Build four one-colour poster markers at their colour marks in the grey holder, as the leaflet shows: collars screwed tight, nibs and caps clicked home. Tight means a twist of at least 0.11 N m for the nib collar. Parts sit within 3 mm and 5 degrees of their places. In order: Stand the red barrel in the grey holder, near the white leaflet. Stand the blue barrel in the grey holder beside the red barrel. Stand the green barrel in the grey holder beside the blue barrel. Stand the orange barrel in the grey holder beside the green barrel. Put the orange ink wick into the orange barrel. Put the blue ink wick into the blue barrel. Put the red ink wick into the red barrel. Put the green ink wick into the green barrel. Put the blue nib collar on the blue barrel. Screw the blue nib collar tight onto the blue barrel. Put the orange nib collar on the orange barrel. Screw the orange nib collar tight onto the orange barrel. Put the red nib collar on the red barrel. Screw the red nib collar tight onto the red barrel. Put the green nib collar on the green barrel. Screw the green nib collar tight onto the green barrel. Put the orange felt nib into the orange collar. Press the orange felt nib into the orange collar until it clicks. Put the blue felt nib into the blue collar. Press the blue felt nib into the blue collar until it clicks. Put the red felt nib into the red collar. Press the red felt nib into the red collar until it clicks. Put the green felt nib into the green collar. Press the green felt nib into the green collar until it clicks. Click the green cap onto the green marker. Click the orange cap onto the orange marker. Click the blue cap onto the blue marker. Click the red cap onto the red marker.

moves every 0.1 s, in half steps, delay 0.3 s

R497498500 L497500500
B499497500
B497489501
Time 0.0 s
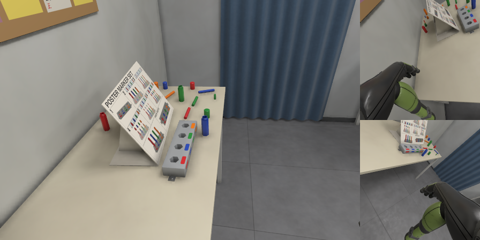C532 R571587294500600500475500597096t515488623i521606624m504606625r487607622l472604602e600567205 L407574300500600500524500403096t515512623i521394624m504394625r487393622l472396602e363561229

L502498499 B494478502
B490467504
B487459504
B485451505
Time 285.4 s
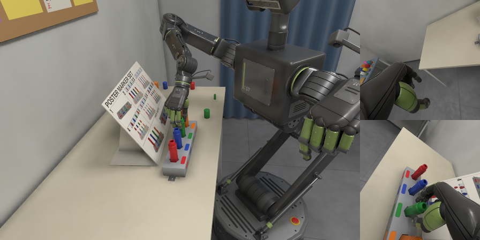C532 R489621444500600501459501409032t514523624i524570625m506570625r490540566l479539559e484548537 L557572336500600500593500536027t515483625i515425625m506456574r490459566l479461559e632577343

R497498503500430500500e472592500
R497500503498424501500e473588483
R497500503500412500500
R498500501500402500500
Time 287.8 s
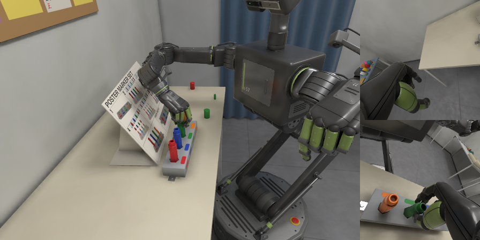C532 R488621444499600500582501443020t515530624i524565625m506564625r490540561l479539555e475576528 L557572336500600500593500536027t515483625i515425625m506456574r490459566l479461559e632577343

R503498503497578500500r500501498l500501498e519456529
R501500502499576498500
R501500502500576500500
R501500502500574503500t504517495r499501499l500501499e496494483
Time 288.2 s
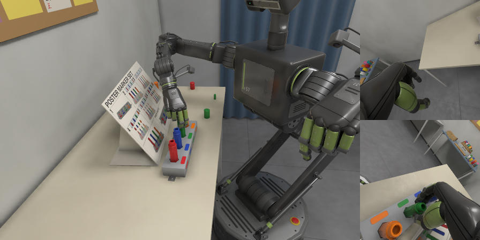C532 R488621444500600500517500401020t514530624i524565625m506564625r490540558l479540553e480566543 L557572336500600500593500536027t515483625i515425625m506456574r490459566l479461559e632577343

R501500502501580502500e482524466
R501498502500592500500t507517495r499502499
R500498503498590501500
R500498503500572503500
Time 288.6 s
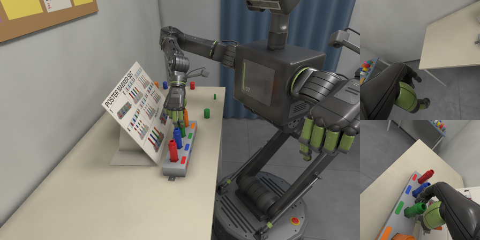C532 R489621444500600501462501408020t512530623i524564625m506565625r490541557l478541551e479565539 L557572336500600500593500536027t515483625i515425625m506456574r490459566l479461559e632577343

R500498503501548502500t510517495
R500498503500524500500
R501498502t512517494
hold
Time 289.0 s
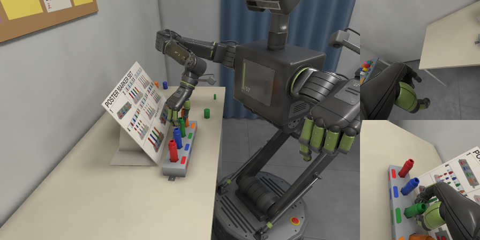C532 R489621444500600500417501444019t510530623i525564625m506565625r490543556l478542551e477562526 L557572336500600501593500536027t515483625i515425625m506456574r490459566l479461559e632577343

Rt513517494i497491497
Rt508510498i498495499m500495498
Rt501501500i500499500m500499500
R501498502500502500500t500498500i501502500m500502500
R501498502t500496500i501504500m500504500
R501484502500500500500i500504500
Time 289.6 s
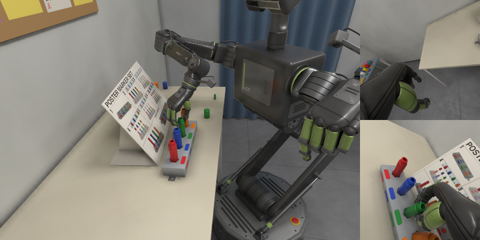C532 R489621444500600500414501449019t510530623i524565625m506564625r490543556l478542551e477562525 L557572336500600500593500536027t515483625i515425625m506456574r490459566l479461559e632577343

R500456503
R500438503t501498500i499500500m500501500r500499501l500499501
R500438503t503498501i499500500m500501500r500500503l500499504
R500454503t504498501i499501500m500502500r500499504l500499503
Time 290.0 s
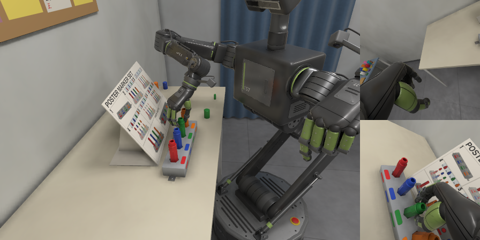C532 R489619444501600500414501449027t509526623i525569625m506568625r490543556l478542551e477560526 L557572336500600501593500536027t515483625i515425625m506456574r490459566l479461559e632577343

R500478503t504498501r500499507l501498506
Rl500500503
R498498501t502499500r500499505l500501503
Rr500500502l501500502
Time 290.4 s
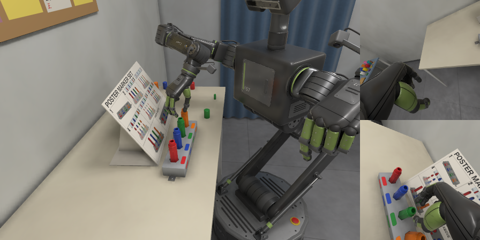C532 R489608444500600500414500449030t512524624i524569625m506569625r490542559l478540554e479556527 L557572336500600500593500536027t515483625i515425625m506456574r490459566l479461559e632577343

Ri500502501l501500501
Rt500493502i498510503m500491495
Rt500481502i496522502m499479480l500499500
Rt500471500i494527499m500474461r500500501l500499501
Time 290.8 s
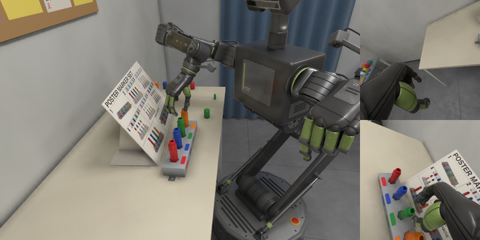C532 R489607444501600500414501449032t515523624i524570625m506571625r490541565l478540558e479556527 L557572336500600500593500536027t515483625i515425625m506456574r490459566l479461559e632577343

Rt501472497i495525496m501482460
Ri495515496m501495471
Rm500500487
Rm500500495
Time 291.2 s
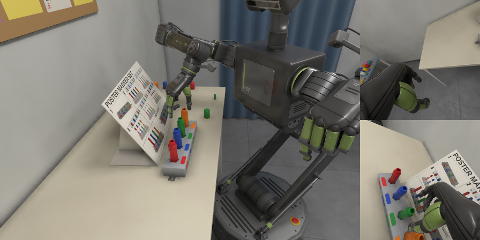C532 R489607444501600500414501449054t515501626i519595627m505546596r490541565l478539559e479556527 L557572336500600500593500536027t515483625i515425625m506456574r490459566l479461559e632577343

hold
R500498503t500503501i500496501m500500499
R485482523501500502500t500518502i500481502m500500499
R465460552
R452446571i500486500
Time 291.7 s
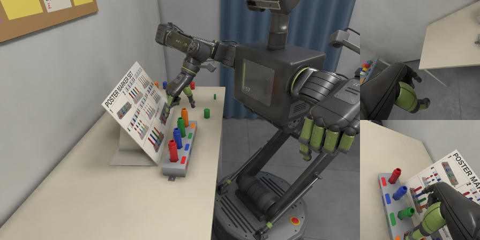C532 R489607444501600500414501449071t515488623i515606623m506543575r490541566l478539559e479556527 L557572336500600500593500536027t515483625i515425625m506456574r490459566l479461559e632577343

R446442576t500509500i500488500e530504592
R443440576502500499500t500511499i500488500
R444440573t500512499i500488500
R442442572t500510500i500488500
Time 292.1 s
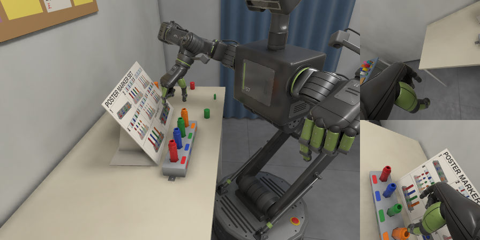C532 R483600453500600501414500449045t515505625i515587625m506543574r490541566l478539559e482556539 L557572336500600501593500536027t515483625i515425625m506456574r490459566l479461559e632577343

R438442573t500509500i500495500
R438446573t500509500i500496500
R435448572t500499500i500498500
R431452573t500504499i500490498m500500499r500500499l501500499e522506529
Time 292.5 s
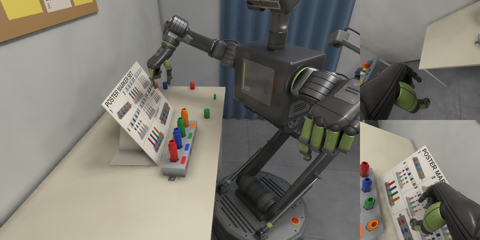C532 R470587470501600501414501449026t515517624i515573625m506543574r490541566l478539559e489559556 L557572336500600500593500536027t515483625i515425625m506456574r490459566l479461559e632577343

R430456572t500503500i500497500m500501500r500499500l501500500
R427464572500496500500t500508499i500494499m500500499r500500499
R425472573501488502500t500499501i500503501m500500501r500500501
R421484574501482502500t500503500i500497500r500501500
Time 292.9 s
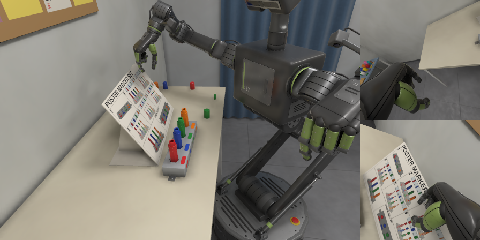C532 R456576486501600501414501449019t515522624i516568625m506543574r490541566l478539559e494562564 L557572337500600500593500536027t515483625i515425625m506456574r490459566l479461559e632577343

R420496572501478502500t499499501i499503501r500500501l500500501
R420516567500476500500t500501500
R422534563500476500500e496510498
R428554557501476502500e497512500
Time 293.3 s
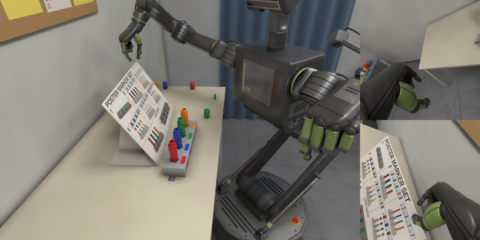C532 R440570502501600501418501443013t515526624i516565625m506543574r490540566l479539559e495564566 L557572337500600500593500536027t515483625i515425625m506456574r490459566l479461559e632577343

R436566551501476502500
R443580545501476502500
R451588535500476503500
R458594530498476501500
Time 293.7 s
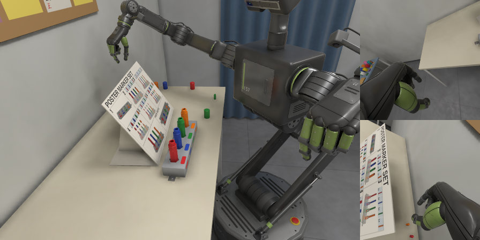C532 R423578517501600501430501429013t515527624i515567626m506543574r490540567l479539560e494566566 L557572337500600500593500536027t515483625i515425625m506456574r490459566l479461559e632577343

R464596525500478500500
R468598521501478502500
R471600519500476503500
R476598515498478501500e477526470
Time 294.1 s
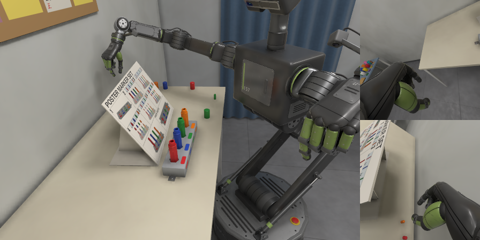C532 R413597526500600501444501417013t515527624i515567626m506543574r490540567l479539560e491572564 L557572337500600500593500536027t515483625i515425625m506456574r490459566l479461559e632577343

R482594513500480500500
R489562509501486502500
R497522503
R501500502
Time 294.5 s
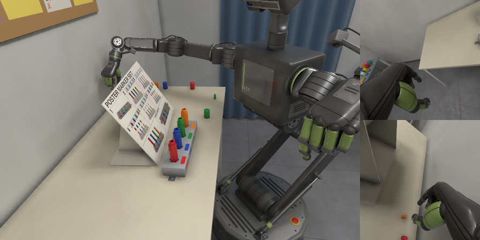C532 R406619530500600501459500409013t515527624i515567626m506543574r490540567l479539560e486579558 L557572337500600500593500536027t515483625i515425625m506456574r490459566l479461559e632577343

hold
hold
hold
hold
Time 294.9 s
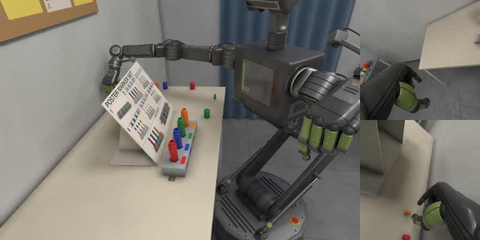C532 R405627532499600501464501407013t515527624i515567626m506543574r490540567l479539560e484582555 L557572337500600500593500536027t515483625i515425625m506456574r490459566l479461559e632577343

R500496497
hold
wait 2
R501516502
R501536502t500505500i501494500
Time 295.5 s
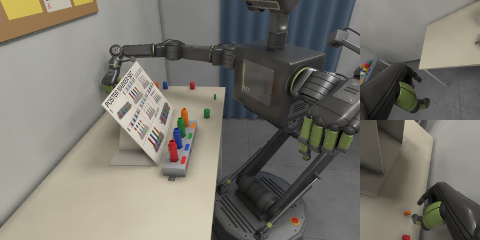C532 R405627531499600501464501407013t515527624i515567626m506543574r490540567l479539560e484582555 L557572337500600500593500536027t515483625i515425625m506456574r490459566l479461559e632577343

R503546500499500498500
R502544499t500505500i501493500
R500536500t500505500i500493500
R501526502t500504500i500494500
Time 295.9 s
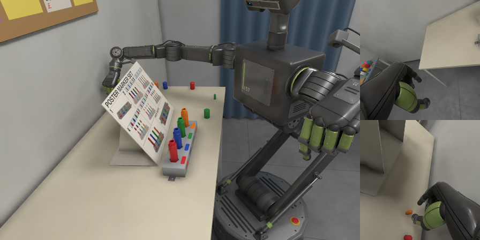C532 R405631532499600502464501407012t515528624i515566626m506543574r490540567l479539560e484583555 L557572337500600500593500536027t515483625i515425625m506456574r490459566l479461559e632577343

R503514500t500504500i501493500
Rt500502499i501495498r500500499
Rt500507498i501492497m500500498r500500498l500500498
Rt501511496i502489495m500500497r500500497l501500497
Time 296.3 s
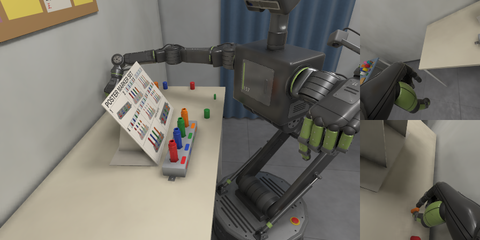C532 R405640532500600501464501407002t515534625i516558626m506543574r490540567l479539560e484587554 L557572337500600500593500536027t515483625i515425625m506456574r490459566l479461559e632577343

Rt502513496m500500497r500500497
R500494500t502513496i502488496m500500497r500500497l501501497
R500480500m500500497r500500497
R501460502m500500497r500500497l500500498
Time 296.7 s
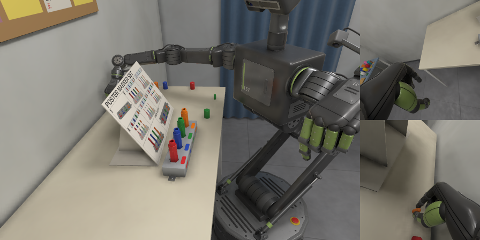C532 R405640532500600501464501407001t515534624i516556626m506543573r490540565l479539558e484587554 L557572337500600500593500536027t515483625i515425625m506456574r490459566l479461559e632577343

R508434504m500500497r500500497l500500498
R517412504
R523400502m500500497r500501497l500501498e518458524
R524398501e517454520
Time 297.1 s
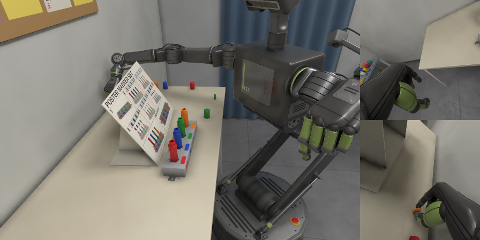C532 R405636532500600501464501407000t515535624i516556626m506544569r490540561l479540555e484586555 L557572337500600500593500536027t515483625i515425625m506456574r490459566l479461559e632577343

R527398495501500502500m500500497r500501498l500501498e515462518
R530396493
R534400487502500499500m500501498r500501498
R537402482502498499500
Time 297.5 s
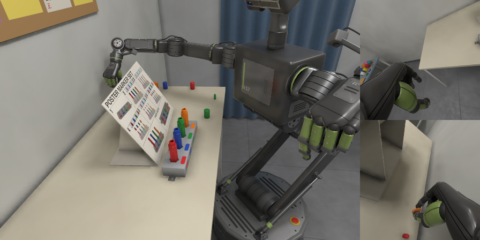C532 R409616532499600501464500407000t515535624i516556626m506544566r490541558l479540553e487577559 L557572337500600500593500536027t515483625i515425625m506456574r490459566l479461559e632577343

R540406477500488500500
R545410473499476498500m500501499r499502499l500501499
R550416466499470498500
R556422458499466498500
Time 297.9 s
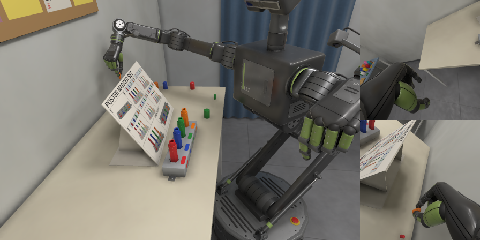C532 R416594529499600501465501406000t515535624i516556626m506545564r490542556l478541551e490571562 L557572337500600500593500536027t515483625i515425625m506456574r490459566l479461559e632577343

R563432450499466498500e498470486
R569442445499466498500
R575458440500466497500
R575474437500468497500
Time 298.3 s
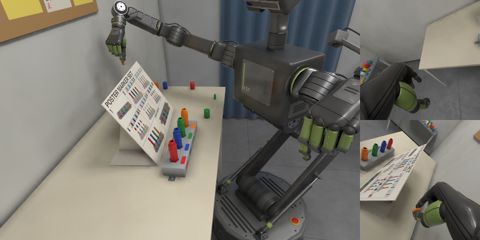C532 R426576521499600500485500401001t515535624i516556626m506546563r490543555l478542551e489564558 L557572337500600500593500536027t515483625i515425625m506456574r490459566l479461559e632577343

R575492434499478498500
R577506433499488498500e510510518
R575520434e509514521
R575530434e509516521
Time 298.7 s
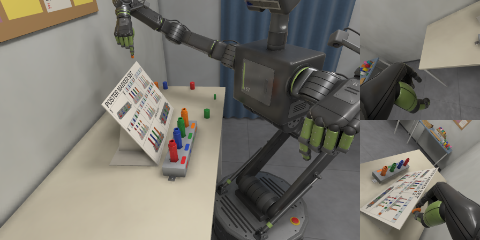C532 R442566507500600500510500401001t515535624i516556626m506546563r490543555l478542551e489561557 L557572337500600500593500536027t515483625i515425625m506456574r490459566l479461559e632577343

R572540437e510514518
R569548439
R568554441
R563556442
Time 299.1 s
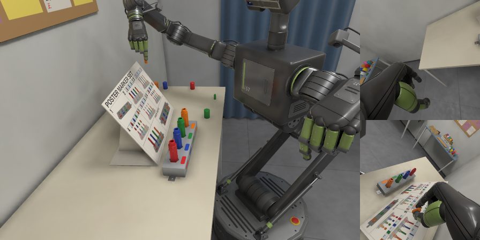C532 R458570492500600500516500401001t515535624i516556626m506546563r490543555l478542551e491564560 L557572337500600500593500536027t515483625i515425625m506456574r490459566l479461559e632577343

R560562444
R560566447
R560570447
R557570450e491504489
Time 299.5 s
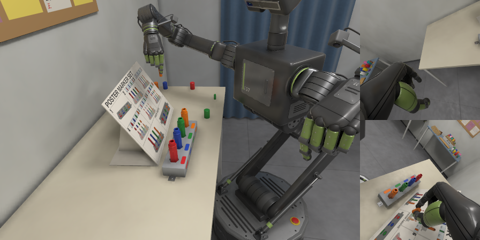C532 R473581478500600500516500401001t515535624i516556626m506546563r490543555l478542551e491567562 L557572337500600500593500536027t515483625i515425625m506456574r490459566l479461559e632577343

R551568455e488506486
R546560462e487508485
R528536477
hold
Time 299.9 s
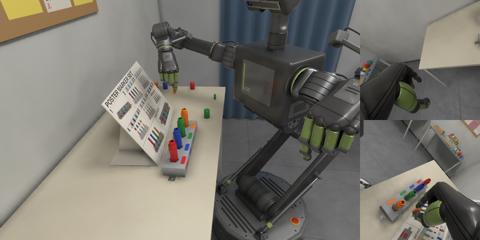C532 R487597465501600500516500401001t515535624i516556626m506546563r490543555l478542551e488569559 L557572337500600500593500536027t515483625i515425625m506456574r490459566l479461559e632577343

R500500503498500501500
hold
hold
hold
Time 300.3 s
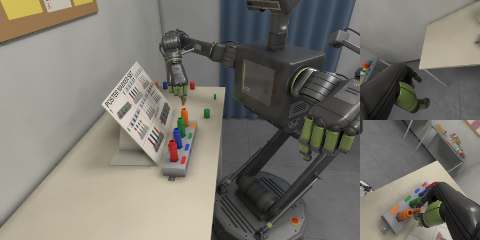C532 R492604461501600500516500401001t515535624i516556626m506546563r490543555l478542551e487570558 L557572336500600500593500536027t515483625i515425625m506456574r490459566l479461559e632577343

hold
Rt503512497
R498500501
hold
hold
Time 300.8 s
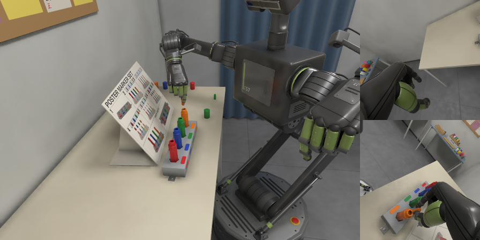C532 R492604461500600499516499401001t515535624i516556626m506546563r490543555l478542551e487570558 L557572336500600500593500536027t515483625i515425625m506456574r490459566l479461559e632577343

hold
R501508502
R503518500
R500520500503500500500
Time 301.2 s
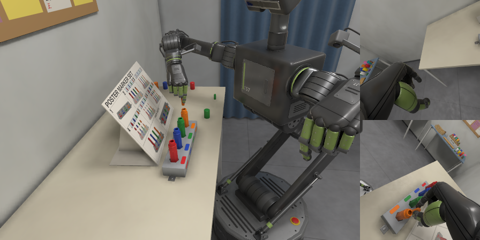C532 R492604461500600499516499401001t516535625i516556626m506546563r490543555l478542551e487570558 L557572336500600500593500536027t515483625i515425625m506456574r490459566l479461559e632577343

R500518500
R500516500t500508497i501492497
R500514503t500505498i501495498m500499501r500499501l501499501
R500514503m500499502r500499502l501499502
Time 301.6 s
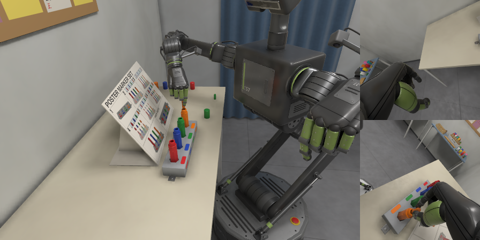C532 R492608461500600501516501401001t517535625i516556626m506546563r490543555l478542551e487571558 L557572337500600500593500536027t515483625i515425625m506456574r490459566l479461559e632577343

R498516501t500504499i500496499
R500510500t500502500i500498500m500501500r500501500l500501500
Rt500499500i500501500m500501499r500501498l500501499
Rt500497500i500503500
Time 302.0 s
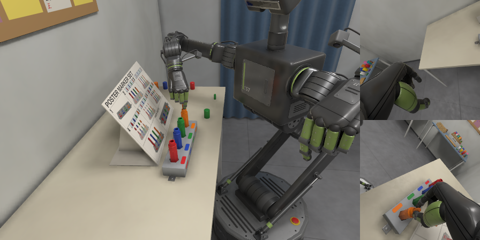C532 R492612461500600501516501401001t516534624i516557626m506545565r490542557l478541552e487573558 L557572337500600500593500536027t515483625i515425625m506456574r490459566l479461559e632577343

Rt500495500i499505500m500500499l500500499
Rt500495500i499507499m500500502r500500503l500499501
Rt499499500i499504499m500498506r500499504l501497503
Rm500499504r500498507l501497504
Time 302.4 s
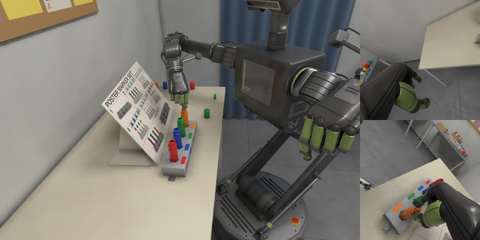C532 R492612461500600501516501401005t516532624i516558626m506546564r490543556l478542551e487573558 L557572336500600500593500536027t515483625i515425625m506456574r490459566l479461559e632577343

R500498503m500499507r500499504l501499506
R498490504t500501500r500500503l500500505
R497482505m500499505r500500502
R498486504m500500502r500500502
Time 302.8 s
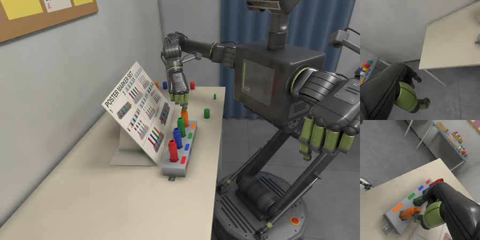C532 R492612461500600501516501401009t515530624i515563625m507544569r490541562l479539555e487573558 L557572336500600500593500536027t515483625i515425625m506456574r490459566l479461559e632577343

Rm500500501l501500501
Rr500500502
Rt500505500i501496500r500499502
hold
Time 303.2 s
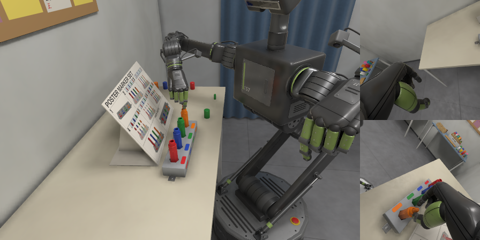C532 R492610461500600501516501401008t515530624i515563625m507544574r490542564l479539559e487572558 L557572336500600500593500536027t515483625i515425625m506456574r490459566l479461559e632577343

Rt500505500r500499501
Rt500505500i500496500
R498498501t500505500i500496500
Rt500505500i500496500
Rt500504499i500497499
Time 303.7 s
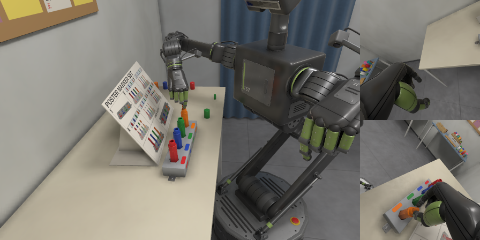C532 R492610461500600501516501401001t515535625i516560625m507544574r490541566l479539559e487572558 L557572336500600500593500536027t515483625i515425625m506456574r490459566l479461559e632577343

Rt500508497i501493497m500500498r500500497l500500498
Rt501511495i502489495m500500497
R500506500i502490496r500500497l501500497
R500512500t502512496i502489497m500500497r500500497
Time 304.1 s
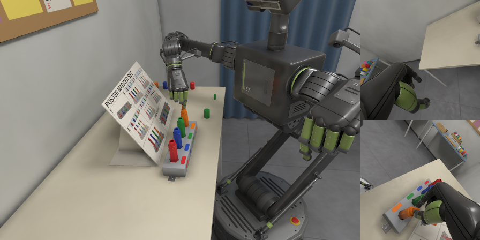C532 R492610461500600501516501401000t515537625i516558626m507544574r490540566l479539559e487572558 L557572336500600500593500536027t515483625i515425625m506456574r490459566l479461559e632577343

R500516503m500500497r500500497l501501498
R500520503500500500500m500500497r500500497l500500498
Rm500500497r500500497l500500498
hold
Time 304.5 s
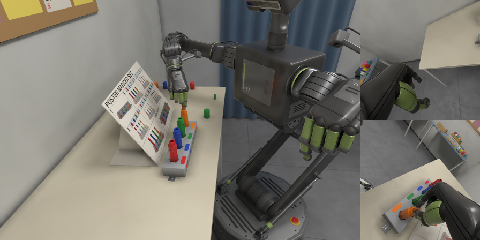C532 R492611461500600500516500401000t515538624i516557625m507544570r490540562l479539556e487573558 L557572337500600500593500536027t515483625i515425625m506456574r490459566l479461559e632577343

R497506503t501512496m500500497r500501497l500501498
R497492503
R497482503m500500497l500501498
R500476503t501510497i501492497r500501498
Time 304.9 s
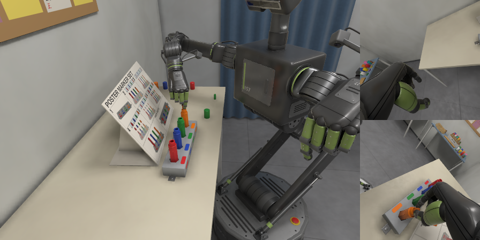C532 R492611461499600500516500401000t515538624i516557625m507544566r490540559l479540553e487573558 L558572337500600500593500536027t515483625i515425625m506456574r490459566l479461559e632577343

R501482502t501507498i500495498m500501498l500501499
Rt501506499i500496499m500500501r499501500l500501500
Rr499501502l500500501
Rm500500503r500500502l500499502
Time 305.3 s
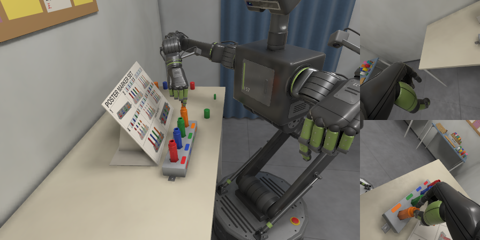C532 R492608461500600500516500401000t515538624i516556625m507544564r490541557l479541552e487572558 L557572336500600500593500536027t515483625i515425625m506456574r490459566l479461559e632577343

Rt501505498i501495498r500500502
R500500503
R500508503
R498514501t500504499i500496499
